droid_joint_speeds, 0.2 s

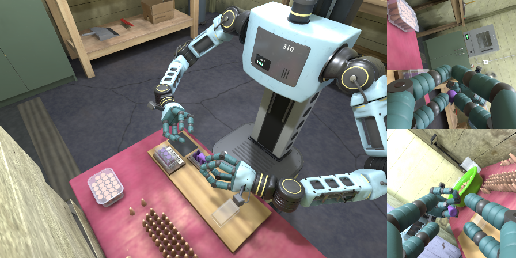R joints 25 44 -42 104 140 -32 53, 499 -29 191, 32 95 5, 60 -15 -79, 28, tips 19 -22 131, 19 22 131, -19 22 131, -19 -22 131. L joints 14 51 -29 107 133 -33 82, 510 105 178, 44 -90 -5, -23 -17 96, 0, tips 19 7 130, 19 -7 130, -19 -10 131, -19 10 131. Torso joints 436. Base. Camera 760 349 710, -43 -52 -73, -78 63 0

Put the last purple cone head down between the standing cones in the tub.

[-0.37, -0.34, 0.26, 0.05, 0.01, 0.26, 0.06, 0.75, 0.000, 0.000, 0.000, 0.000, 0.000, 0.000, 0.000, 0.000, 0.000, 0.000, 0.000, 0.000, -0.31, -0.55, 0.13, -0.01, 0.24, 0.15, -0.23, 1.00, 0.000, 0.000, 0.000, 0.000, 0.000, 0.000, 0.000, 0.000, 0.000, 0.000, 0.000, 0.000, 0.005, 0.000, 0.000, 0.00]
